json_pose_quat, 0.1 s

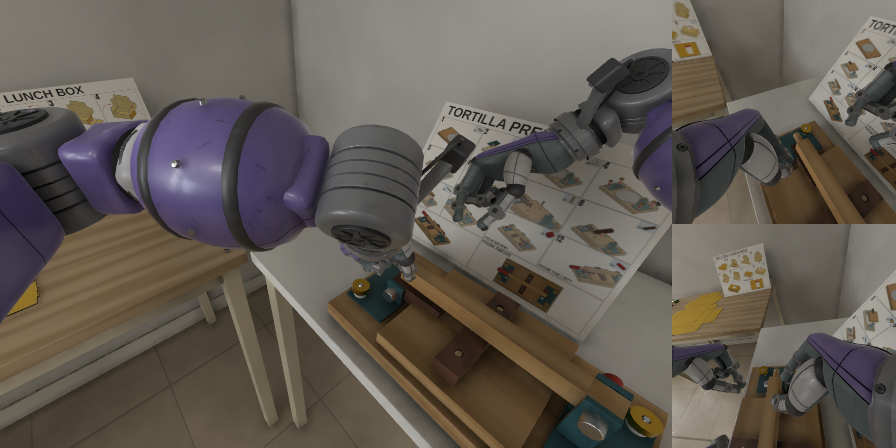R 563 -74 202, -61 33 -72, 68 68 -26, 13, tips 15 27 124, 15 67 126, 6 44 74, -10 40 66. L 486 8 152, 19 -51 -84, -70 -67 26, 0, tips 14 -39 123, 19 -49 125, 7 -44 68, -10 -41 61. Base. Camera 178 22 444, 78 20 -59, 25 -97 0
{"right": {"position": [0.563, -0.074, 0.202], "rotation": [0.373, -0.399, -0.838, -0.022], "gripper": 0.013, "thumb": [0.015, 0.027, 0.124], "index": [0.015, 0.067, 0.126], "middle": [0.006, 0.044, 0.074], "ring": [-0.010, 0.040, 0.066]}, "left": {"position": [0.486, 0.008, 0.152], "rotation": [0.216, 0.894, -0.345, 0.187], "gripper": 0.000, "thumb": [0.014, -0.039, 0.123], "index": [0.019, -0.049, 0.125], "middle": [0.007, -0.044, 0.068], "ring": [-0.010, -0.041, 0.061]}, "base": [0.000, 0.000, 0.000]}

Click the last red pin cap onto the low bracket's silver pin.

{"right": {"index": [0.015, 0.067, 0.125], "middle": [0.006, 0.044, 0.075], "ring": [-0.010, 0.040, 0.065]}, "left": {"position": [0.486, 0.007, 0.152], "thumb": [0.014, -0.042, 0.122], "index": [0.018, -0.051, 0.125], "middle": [0.006, -0.044, 0.069]}, "base": [0.017, 0.028, -0.020]}
